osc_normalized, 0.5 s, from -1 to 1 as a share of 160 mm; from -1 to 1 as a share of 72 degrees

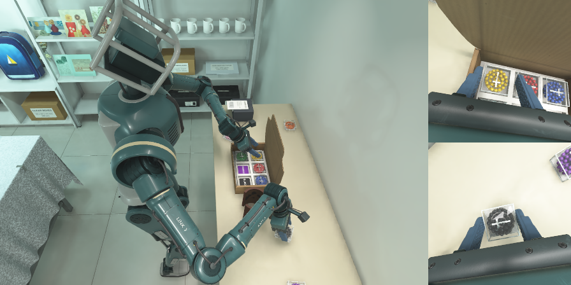R 502 -330 66, 30 -21 -93, -52 -85 2, 57. L 493 69 66, 69 -8 -72, -11 -99 1, 61. Base. Camera 183 -682 960, 10 67 -73, 99 -14 0

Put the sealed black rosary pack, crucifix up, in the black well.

[-0.074, 0.486, 0.615, -0.017, -0.015, 0.126, 0.15, -0.066, 0.303, 0.526, -0.243, 0.224, 0.273, 0.14, 0.000, 0.000, 0.000]
